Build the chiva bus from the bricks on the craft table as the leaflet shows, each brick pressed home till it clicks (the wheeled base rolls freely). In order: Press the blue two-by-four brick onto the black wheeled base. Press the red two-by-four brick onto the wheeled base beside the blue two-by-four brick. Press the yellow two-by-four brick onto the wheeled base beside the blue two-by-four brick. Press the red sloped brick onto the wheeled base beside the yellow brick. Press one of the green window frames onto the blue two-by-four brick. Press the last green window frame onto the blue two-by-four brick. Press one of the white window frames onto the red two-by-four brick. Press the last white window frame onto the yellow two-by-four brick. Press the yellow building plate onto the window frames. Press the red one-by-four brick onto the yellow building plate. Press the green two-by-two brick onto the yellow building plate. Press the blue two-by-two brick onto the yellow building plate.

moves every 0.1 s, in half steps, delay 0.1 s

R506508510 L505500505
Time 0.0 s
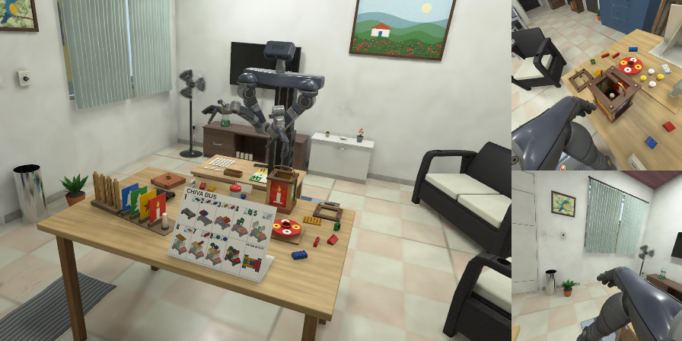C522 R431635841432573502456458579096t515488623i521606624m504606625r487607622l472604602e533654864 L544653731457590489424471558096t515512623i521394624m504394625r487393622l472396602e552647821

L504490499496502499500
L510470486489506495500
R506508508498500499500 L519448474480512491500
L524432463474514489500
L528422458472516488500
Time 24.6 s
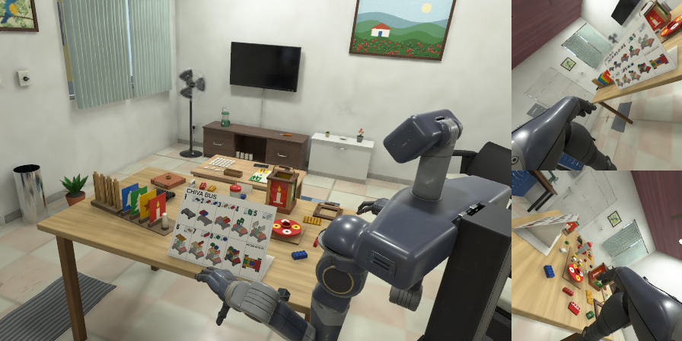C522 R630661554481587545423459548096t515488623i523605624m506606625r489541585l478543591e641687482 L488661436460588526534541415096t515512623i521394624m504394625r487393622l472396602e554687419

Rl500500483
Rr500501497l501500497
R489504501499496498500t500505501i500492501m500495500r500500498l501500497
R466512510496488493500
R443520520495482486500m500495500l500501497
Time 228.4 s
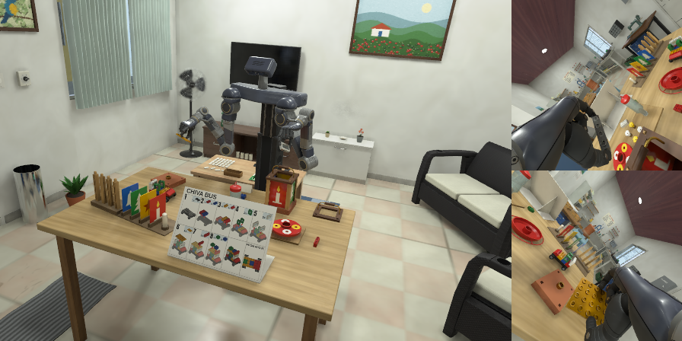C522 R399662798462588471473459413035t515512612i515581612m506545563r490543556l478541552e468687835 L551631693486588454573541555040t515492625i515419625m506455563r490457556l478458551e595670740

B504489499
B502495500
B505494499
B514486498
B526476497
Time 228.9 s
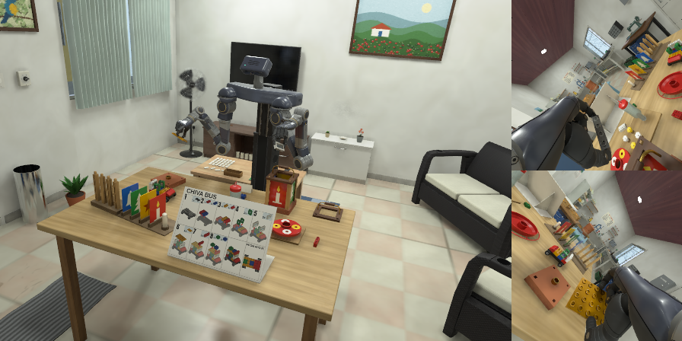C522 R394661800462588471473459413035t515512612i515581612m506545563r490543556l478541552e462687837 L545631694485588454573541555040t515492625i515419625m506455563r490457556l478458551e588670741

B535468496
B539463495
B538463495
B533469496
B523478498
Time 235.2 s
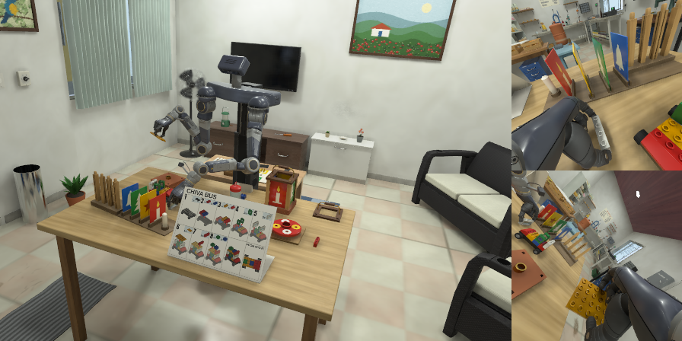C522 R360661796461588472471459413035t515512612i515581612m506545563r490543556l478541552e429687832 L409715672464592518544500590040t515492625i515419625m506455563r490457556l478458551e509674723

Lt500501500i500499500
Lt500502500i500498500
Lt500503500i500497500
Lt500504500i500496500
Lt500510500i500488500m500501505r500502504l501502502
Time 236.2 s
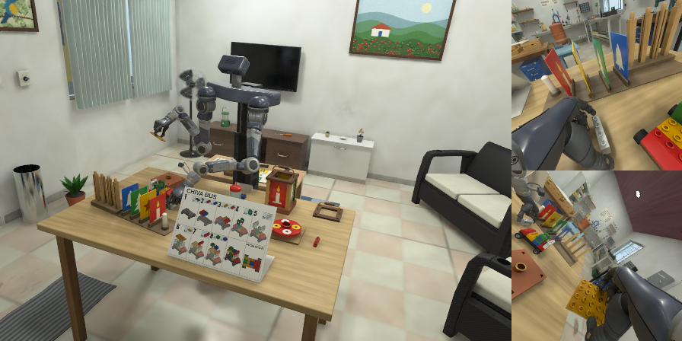C522 R360662796461588472471459413035t514512612i516581612m506545562r490543556l478542551e429687832 L409715672464592518544500590056t515502624i515405626m506457572r490459562l478460556e509675724

hold
Lm500500501r500500502
L500496500r500500502l500500502
L500484500
L501472502r500501501
L502466501r500501501l501500500
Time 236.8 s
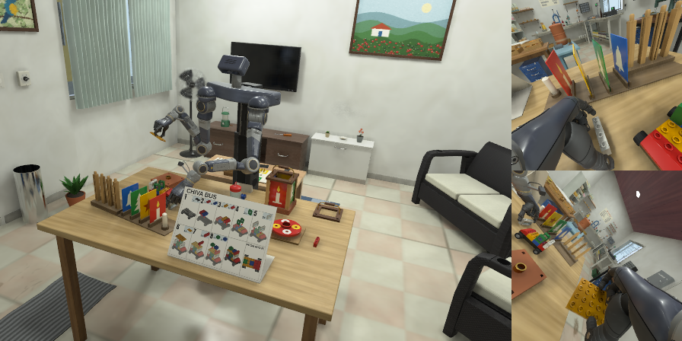C522 R360662796461588472471459413035t514512612i516581612m506545562r490543556l478542551e429687832 L409713672464592518544500590057t515502624i515405626m506456574r490459565l478461559e509674723

L502464501
L502464501
L502468501
L502480501
hold
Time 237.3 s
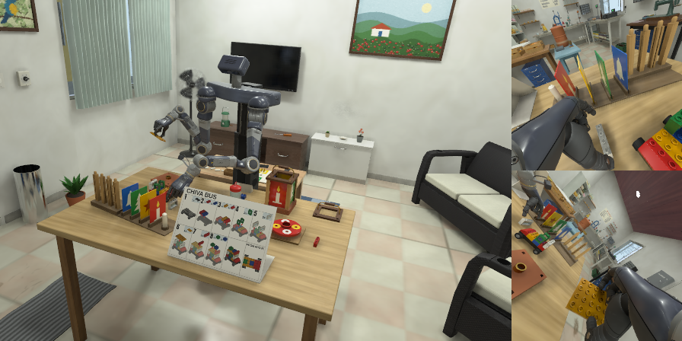C522 R360662796461588472471459413035t514512612i516581612m506545562r490543556l478542551e429687832 L409704672464592518544500590057t515502624i515405626m506456574r490460566l479460559e509673721

hold
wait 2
L501498502496500491500t500502500i500498500
L499496504492500483500
L497492505490500477500
L496492507487500470500
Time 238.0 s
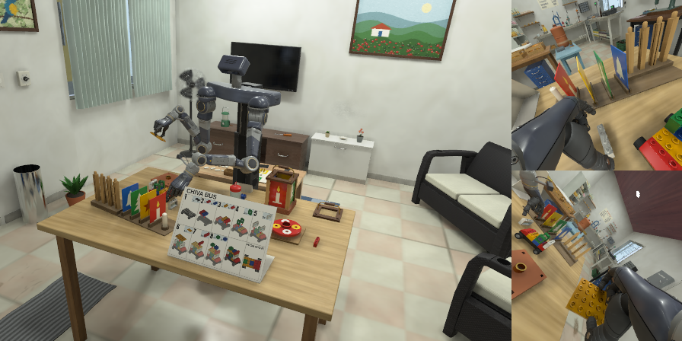C522 R360661796461588472471459413035t514512612i516581612m506545562r490543556l478542551e429687832 L409703672470594515544500590059t515504624i515403626m506456574r490460566l479460559e507672720

Rt502514497 L495492505485500469500
L495494505485498471500e465470476
L498496506488498476500
L500500506492500481500
L501506504496500491500
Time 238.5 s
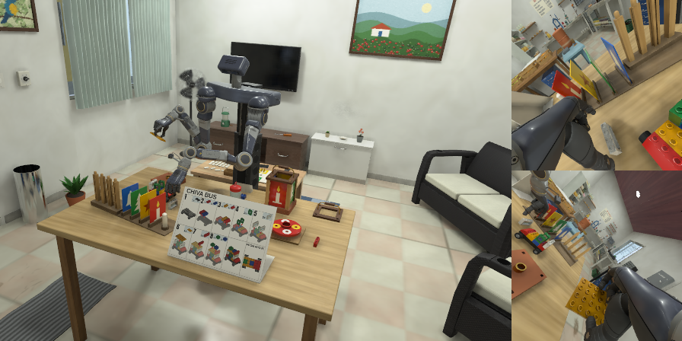C522 R360662796461588472471459413035t515512612i516581612m506545562r490543556l478542551e429687832 L409702673496600502543500590060t515504624i515403626m506456574r490460566l479460559e498665714

L499508502
L501508502
hold
hold
hold
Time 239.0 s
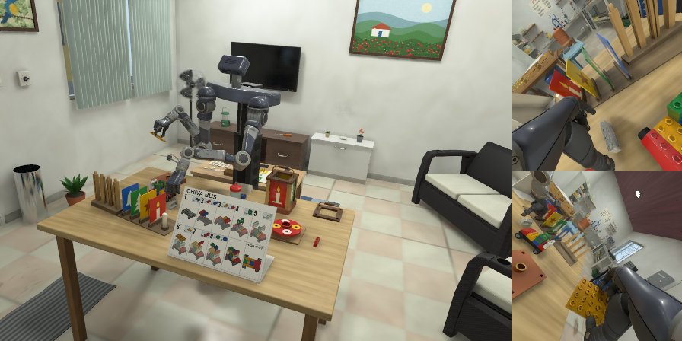C522 R360662796461588472471459413035t516512612i516581612m506545562r490543556l478542551e429687832 L409704673500600500543500590060t515504624i515403626m506456574r490460566l479460559e497664715

L502514501t500498500i500502500
L502532501t501491501i501508501m500500498r500500498l500500499
L501540502t500497500i500502500m500501500r499500500l500501500
L501538502t501490501i501509501m500500498r500500498l500500499
L504532501t500503499i500497499m500500501r500500501l500500501
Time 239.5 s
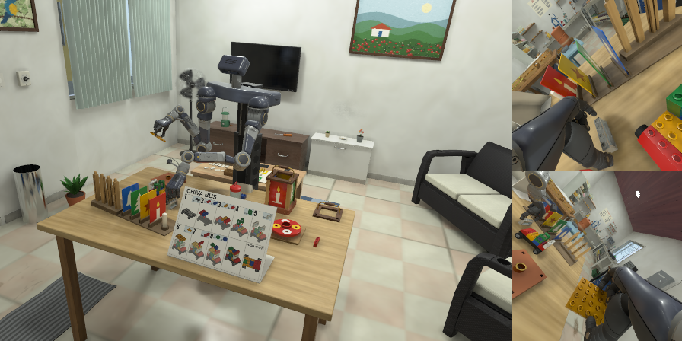C522 R360662796461588472471459413035t516512612i516581612m506545562r490543556l478542551e429687832 L408711673500600501543499590052t515499625i515407626m506457573r490460565l479461559e497666716

L502524501
L502512501
hold
hold
L501498502
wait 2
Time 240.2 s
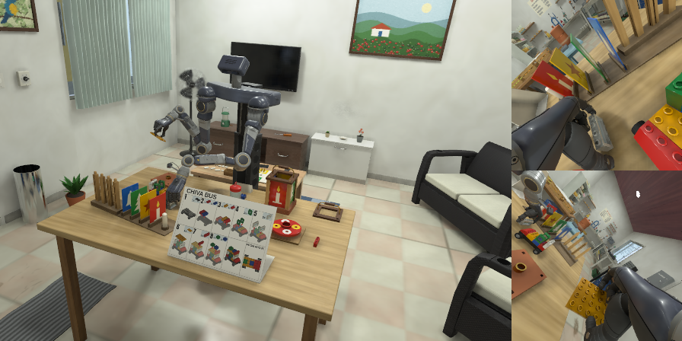C522 R360662796461588472471459413035t516512612i516581612m506545562r490543556l478542551e429687832 L409716673500600500543500590056t515501624i515405625m506456574r490460566l479461560e497667717

hold
Lt500493500i500506500
hold
Li500506500
Lt500494500i500506500
Lt500494500i500506500
Li500506500
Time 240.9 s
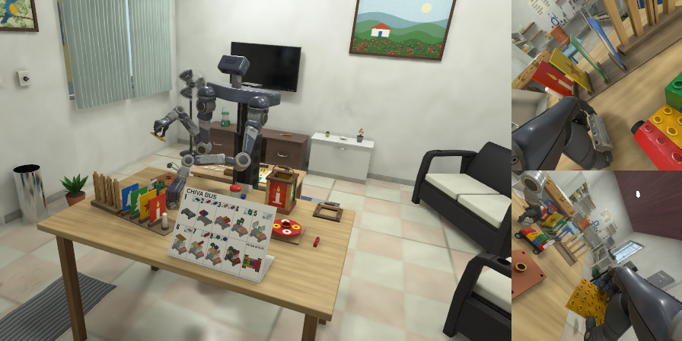C522 R360662796461588472471459413035t516512612i516581612m506545562r490543556l478542551e429687832 L409716673500600500543500590045t515494624i515412625m506456574r490460566l479461560e497667717

Lt500495500i500506500
Lt500493500i500508500r500500499l500500499
Lt500485499i501514499m500500497r500500497l500500497
Lt501478498i502521498l501500497
L502492501m500500497r500500497
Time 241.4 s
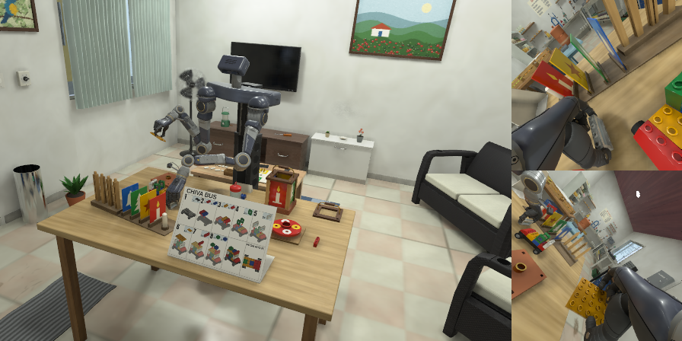C522 R360662796461588472471459413035t516512612i516581612m506545562r490543556l478542551e429687832 L409716673500600500543500590039t515490624i515417625m506456573r490460564l478461558e497667717

L502482501t502478497i502522497m500500497r500500497l501499498
L502466501m500500497l501500498
L502448501m500500497r500500497l500500498
L502440501497500503500m500500497r500500497l500500498e504488486
L503446503491498510500e514498493
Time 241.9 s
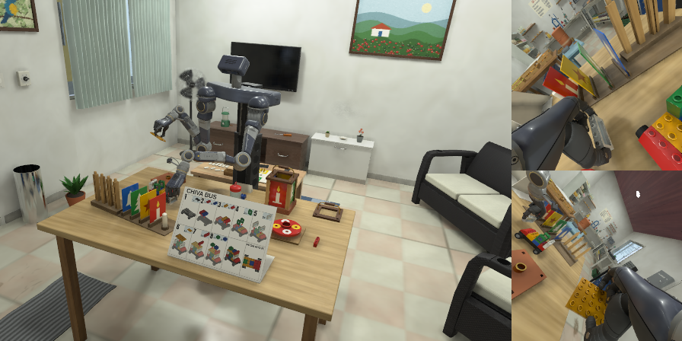C522 R360662796461588472471459413035t516512612i516581612m506545562r490543556l478542551e429687832 L408707673499600500543500590038t516490624i515417625m506456568r490460560l479460555e497666716

L504446507485494517500t501479497m500500497r500499497l500499498e521512506
L500438516479494524500e524518512
L489434532481492524500m500500497l500499498
L476444554489492520500
L464464567499492510500m500499498r499499499l500499499
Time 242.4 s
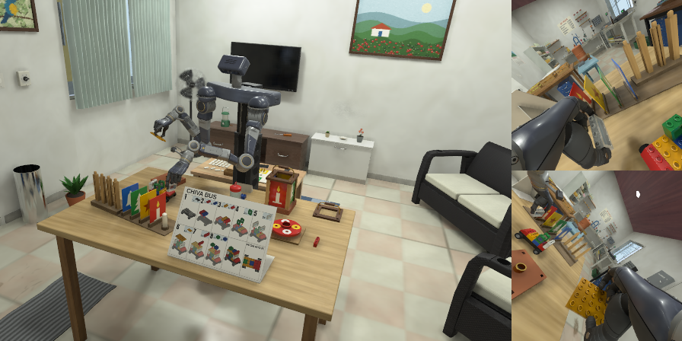C522 R360661796461588472471459413035t516512612i516581612m506545562r490543556l478542551e429687832 L406690678482597485536521591038t516490624i515417625m506456564r490459557l478459552e501669717

L456486573512490495500
L455504569519490482500
L457518561521492475500r500498499
L469530548517494475500
L484540531511496482500
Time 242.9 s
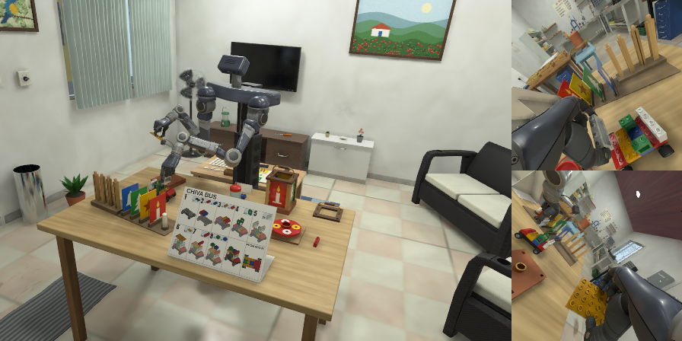C522 R359662796461588472471459413035t516512612i516581612m506545562r490543556l478542551e429687832 L395690696494600496530505595039t516490624i515417625m506455563r490458556l478458551e484663720

Rt500514498i502486496 L495540513506498491500
L501526504e498498499
L502514501
hold
hold
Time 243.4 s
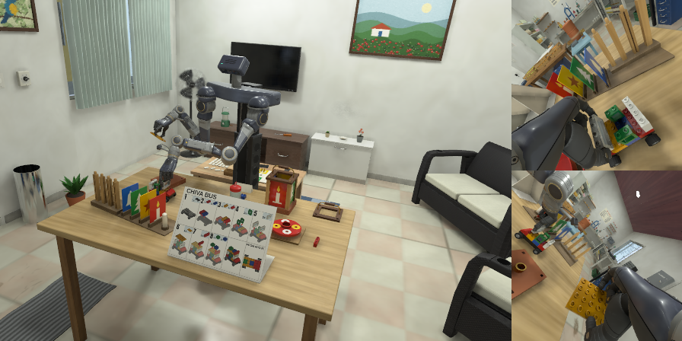C522 R360662796461588472471459413036t515512612i516581612m506545562r490543556l478542551e429687832 L394698699500600500528500596039t516490624i515417625m506455562r490457556l478458551e479661722

hold
L502504499500502500500
L502510494
L502512494
L502508499
hold
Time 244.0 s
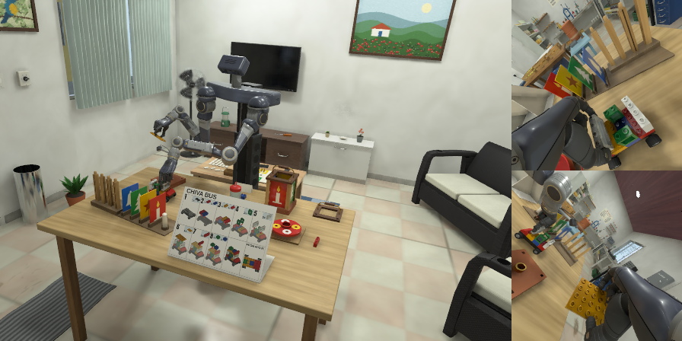C522 R360662796461588472471459413036t515512612i516581612m506545562r490543556l478542551e429687832 L393700698500600500529500596039t516490624i515417625m506455562r490457556l478458551e480661722

hold
hold
hold
L502500501
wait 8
L503500503
L503502505
L503502505
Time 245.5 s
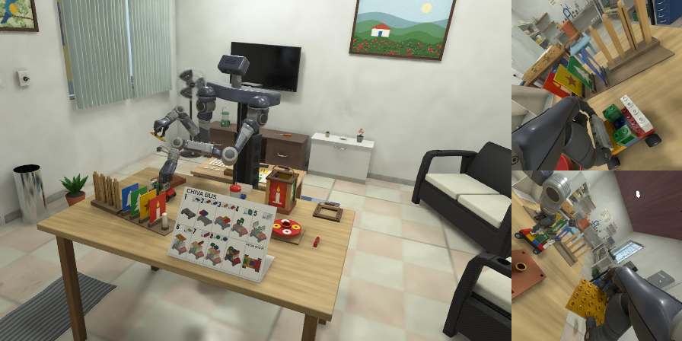C522 R360662796461588472471459413036t515512612i516581612m506545562r490543556l478542551e429687832 L393701699500600500529500596039t516490624i515417625m506455562r490457556l478458551e480662722

L503502503
L502502501
L501502496
L502500499
L503500503
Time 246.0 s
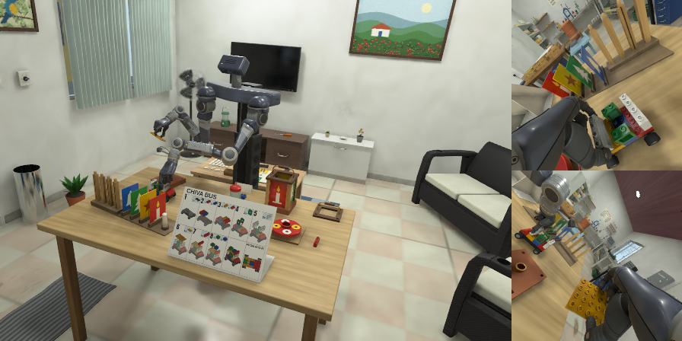C522 R360662796461588472471459413036t515512612i516581612m506545562r490543556l478542551e429687832 L393702699500600500529500596039t515490624i515417625m506455562r490457556l478458551e480662722

L504502501
L502502499
hold
L502502501
hold
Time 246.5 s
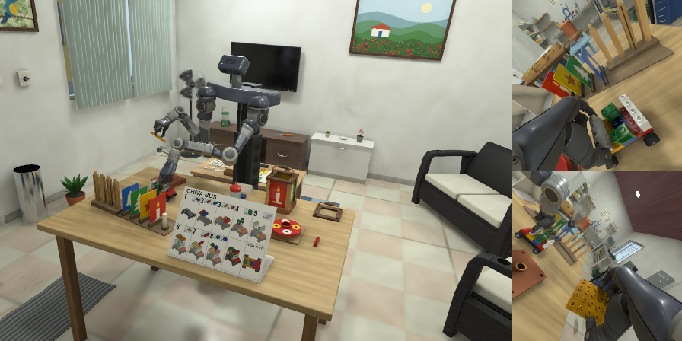C522 R360662797461588472471459413036t515512612i516581612m506545562r490543556l478542551e429687832 L394702699500600500529500596039t516490624i515417625m506455562r490457556l478458551e480662723

hold
hold
L504498501
L504494501
L502494501
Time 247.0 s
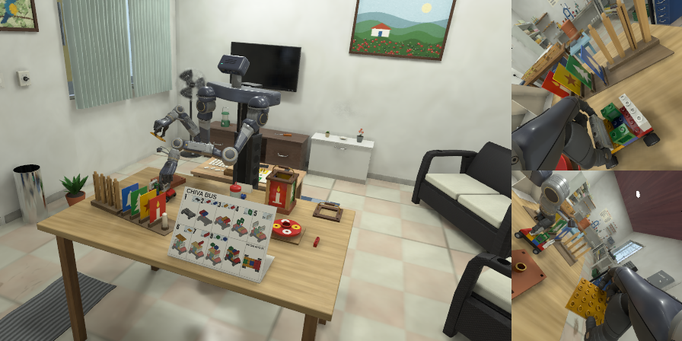C522 R360662796461588472471459413036t515512612i516581612m506545562r490543556l478542551e429687832 L394702699500600500529500596039t516490624i515417625m506455562r490457556l478458551e480662723

hold
hold
Rt501515497i501487496
hold
hold
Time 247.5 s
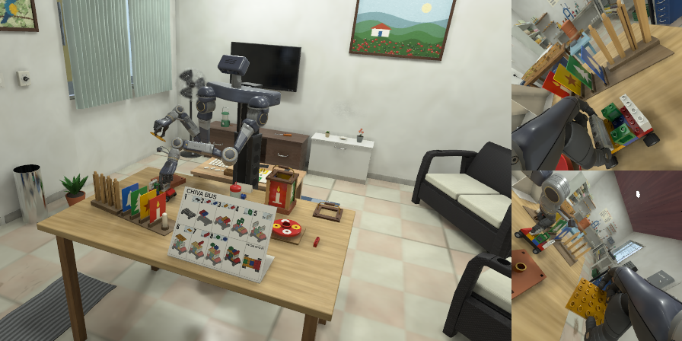C522 R360662796461588472471459413036t515512612i516581612m506545562r490543556l478542551e429687832 L394701699500600500529500596039t516490624i515417625m506455562r490457556l478458551e480662722

L504498499499502502500
L504500499499504502500
hold
L504502501
L502502499
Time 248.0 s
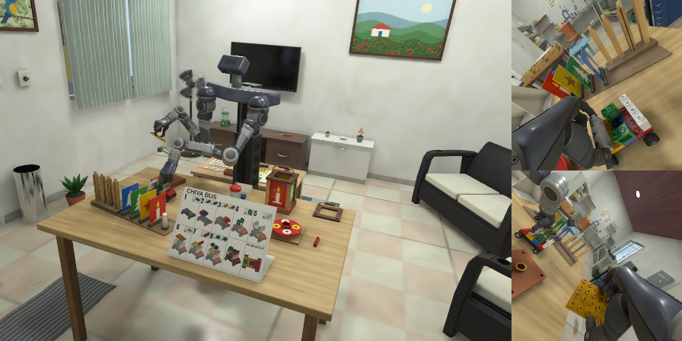C522 R360662796461588472471459413036t515512612i515581612m506545562r490543556l478542551e429687832 L394702699499600500531500595039t516490624i515417625m506455562r490457556l478458551e481663722

L503500497
L502500499
L503502503
L502502501
L502502499
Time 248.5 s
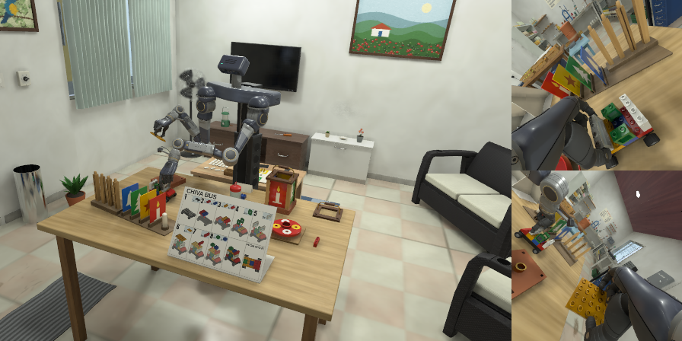C522 R360662796461588472471459413036t515512612i515581612m506545562r490543556l478542551e429687832 L394702699499600500531500595039t516490624i515417625m506455562r490457556l478458551e481663722

hold
L504504501
hold
hold
hold
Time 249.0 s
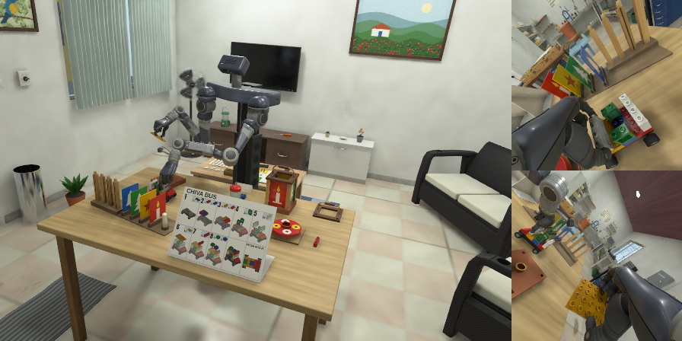C522 R360662796461588472471459413036t515512612i515581612m506545562r490543556l478542551e429687832 L394702699499600500531500595039t516490624i515417625m506455562r490457556l478458551e481663722

L502498501
L502494501t500478497i502521497
L502494501
hold
hold
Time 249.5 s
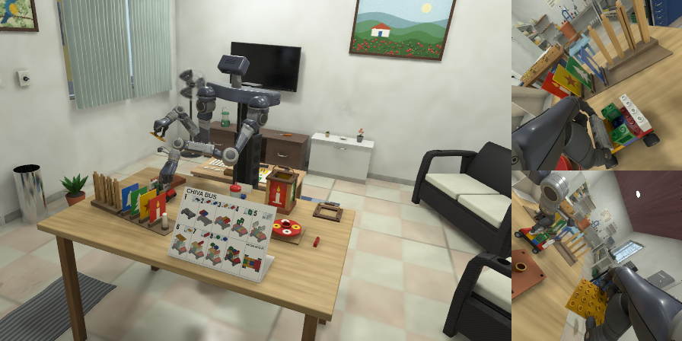C522 R359662796462588472471459413036t515512612i515581612m506545562r490543556l478542551e429687832 L394702699500600500531500595039t515490624i516417625m506455562r490457556l478458551e481663722

hold
hold
hold
L504498499500502500500
L504500499499502502500
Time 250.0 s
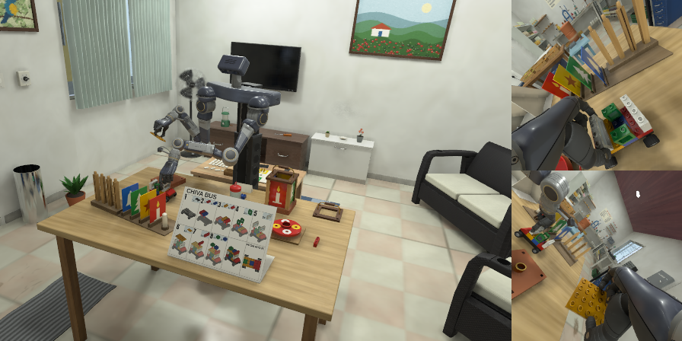C522 R360662796461588472471459413036t515512612i515581612m506545562r490543556l478542551e429687832 L394701699500600500531500595039t515490624i516417625m506455562r490457556l478458551e481663722

hold
L504500501
hold
L502500499
L502500501
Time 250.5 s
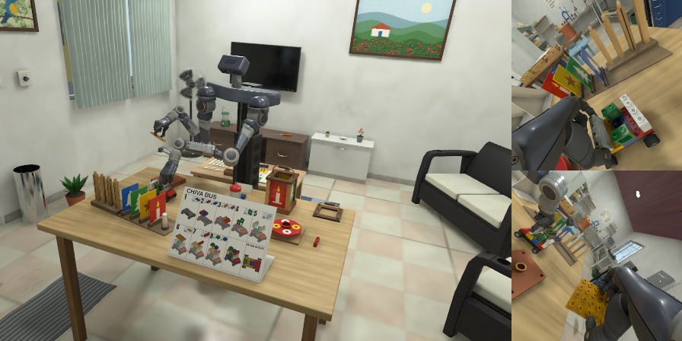C522 R360662796461588472471459413036t515512612i515581612m506545562r490543556l478542551e429687832 L394702698499600500532501595039t515490624i516417625m506455562r490457556l478458551e482663722

L503500503
L502502501
L501502498t502478498i501521497
L502502499
L504504501
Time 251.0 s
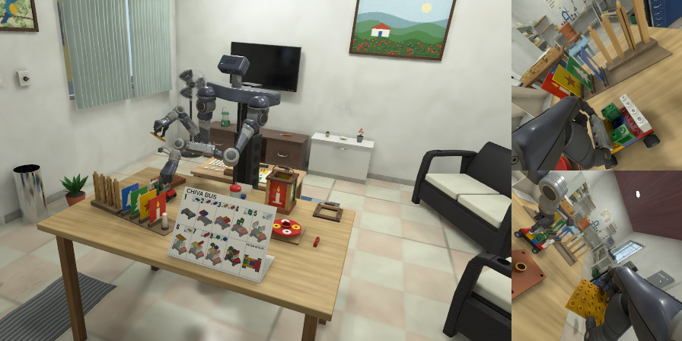C522 R360662796461588472471459413036t515512612i515581612m506545562r490543556l478542551e429687832 L394702698499600500532501595039t515490624i516417625m506455562r490457556l478458551e482663722

hold
hold
hold
hold
L502506501t503469494i503530494
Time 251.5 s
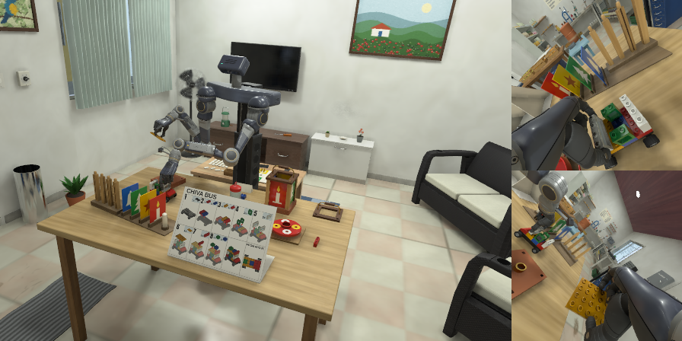C522 R360662796461588472471459413036t515512612i515581612m506545562r490543556l478542551e429687832 L394702698499600500532501595039t515490624i515417625m506455562r490457556l478458551e482663722

L502510501t503466493i503533493
L504514501t504464492i504534492
L504518499
L504520499
L504520499i502534492
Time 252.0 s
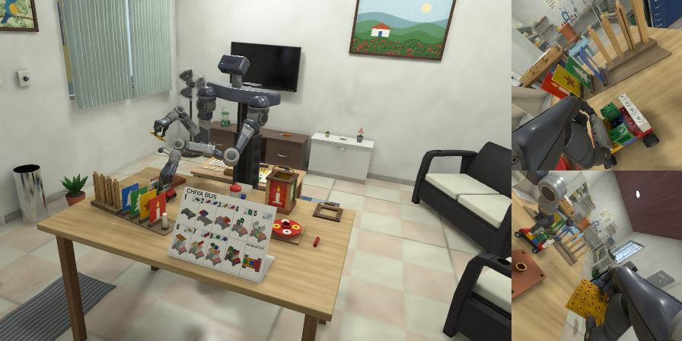C522 R360661797461588471471459413036t515512612i515581612m506545562r490543556l478542551e429687832 L394703698498600500532501595038t515489624i516417625m506455562r490457556l478458551e482664723

hold
hold
hold
hold
L506522500t505461491i505538491
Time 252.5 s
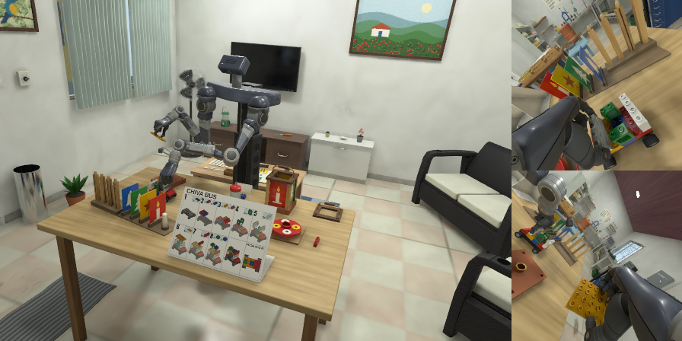C522 R360662797461588471471459413036t515512612i515581612m506545562r490543556l478542551e429687832 L394703698498600500532501595038t515489624i515418625m506455562r490457556l478458551e482664723

L506524500t505458489i505540489
L506528500t504458489i505541488
L506530500t503457489
L507530498
hold
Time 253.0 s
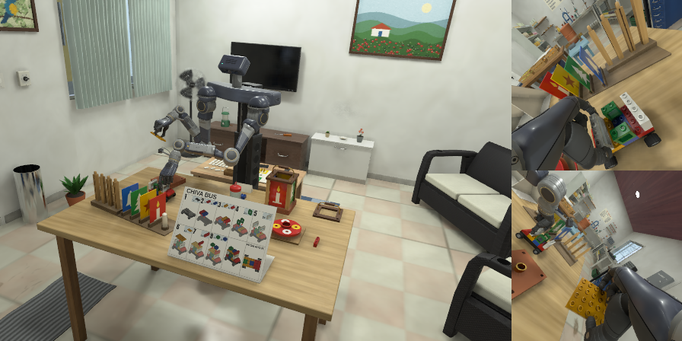C522 R360661797461588471471459413036t515512612i515581612m506545562r490543556l478542551e429687832 L393703698497600499532502595038t518490624i521418625m506455562r490457556l478458551e482664723

hold
hold
hold
L508514500t500477497i498521497
L508504500t501500500i500501500
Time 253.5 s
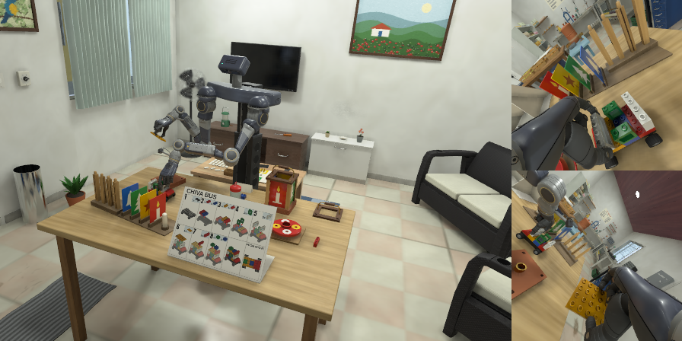C522 R360661797461588471471459413036t515512612i515581612m506545562r490543556l478542551e429687832 L393704698497600499531502595038t519490624i522419625m506455562r490457556l478458551e482664723

L504502501t500502500i500499500
L504502501t500503500i501498500
Lt500503500i501497500
Lt499507499i499492500m500501503r500501502l500501501
L504496501t498509500i496487500m500501507r500503503l500500503
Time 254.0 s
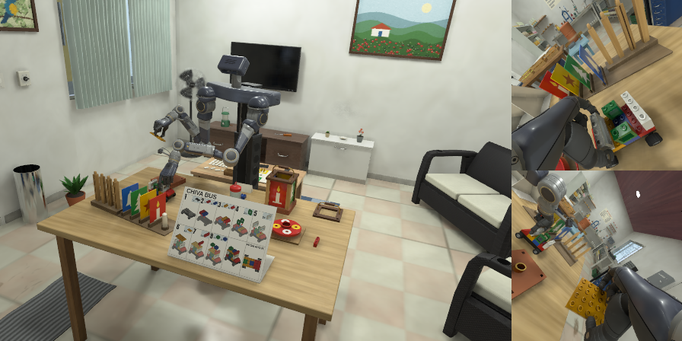C522 R359662796461588472471459413036t515512612i515581612m506545562r490543556l478542551e429687832 L394704698499600500532501595044t519494624i522415625m506455562r490457556l478458551e482664723

L502490499t497506500i494491500m500502507r500502506l500501504
L502472499i495497500m500501507r500501504
L502452501t498499500i497502500m500500505r500500503l501502505
L503442503m500499504r500500502e490480485
L504446501i499501500r500500502e490478485
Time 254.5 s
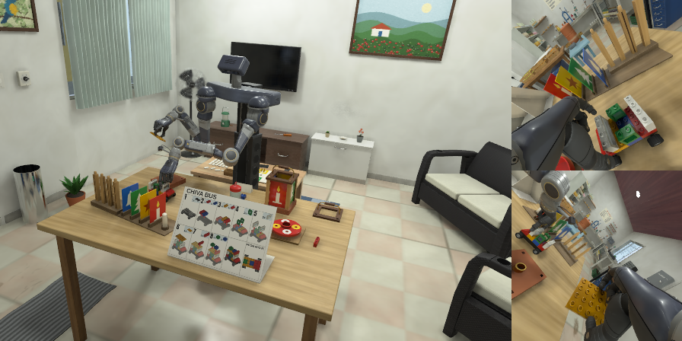C522 R359662796461588472471459413036t515512612i515581612m506545562r490543556l478542551e429687832 L394698698499600500532501595055t516501624i516405626m506457572r490459561l478460556e481663722

L502468501r500500502l500500502e492486492
Lr500500502
Lr500500502
Rt500515497i502486497 Lr500500502
R503500497 L506498500
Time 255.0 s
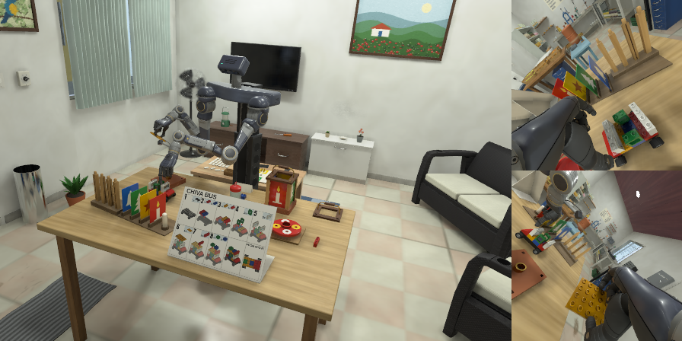C522 R360662796462588472471459413036t515512612i515581612m506545562r490543556l478542551e429687832 L394691698499600500532501595054t515501624i515406626m506456574r490460565l478461560e480660720

R509502475503500497500 L530492497496504501500
R515504450503500495500 L557486496493508502500
R522506425506500493500 L582480495491510502500
R528510410506500491500 L599476495489512501500
R527512404504498491500 L603474494489514503500e592540506
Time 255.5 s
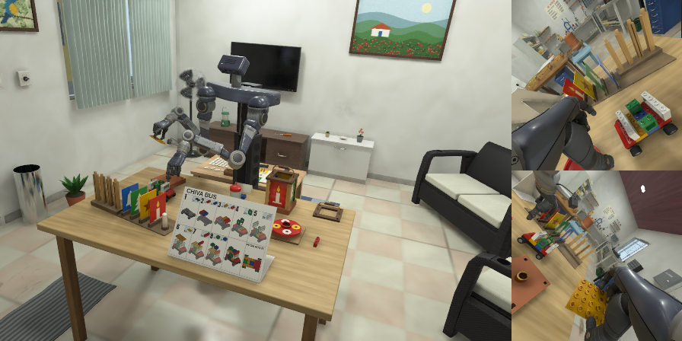C522 R363663784466591475469464412035t515512612i516581612m506545562r490543556l478542551e429687831 L407687697497600494538507592054t515501624i515406626m506456574r490460566l478461560e490665719

R525512403503498490500 L603476494487514503500e593538514
R525512405498498491500 L602476496487514501500e592536528
R525512405495498495500 L602476496488514499500
R527514406493498494500 L605476495488514499500
R527512406493498494500 L605476495487514501500
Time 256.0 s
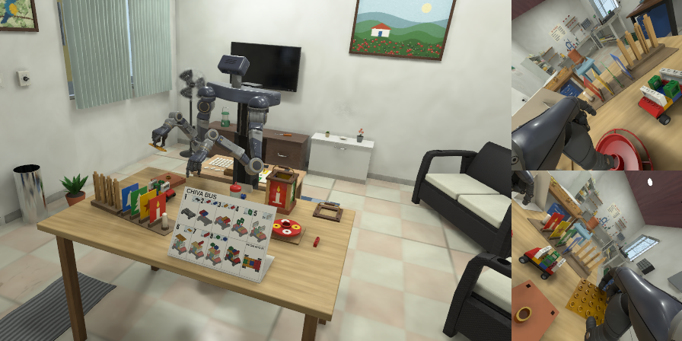C522 R369667757474593475468467411035t515512612i516581612m506545562r490543556l478542551e422686832 L435680695493598483549518585054t515501624i515406626m506456574r490460566l478461560e516676725

R525512405491498496500 L603476494488514499500e565530590
R525514405491498496500 L600476495488514499500e536532615
R523514407496498493500 L600474495488512499500e480536654
R523514407501500490500 L603474494486512498500e432524658
R521514404507500487500 L605476495485512496500e419506619
